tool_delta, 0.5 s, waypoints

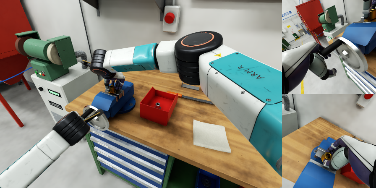R -148 380 581, -23 97 11, 44 0 90, 23, tips 15 28 122, 22 66 123, 4 67 124, -12 60 120, -27 62 108. L -246 460 398, 7 94 34, 74 18 -65, 46, tips 15 -17 122, 21 -78 123, 4 -78 123, -12 -79 120, -28 -80 107. Camera 1446, 0 59 81, 100 0 0

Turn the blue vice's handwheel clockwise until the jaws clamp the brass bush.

R511500459500500500522t500489500i500512500m500510499r500518500l499517499 L523494512500500500499t500500501i500500500m500500501r500500500l500500500
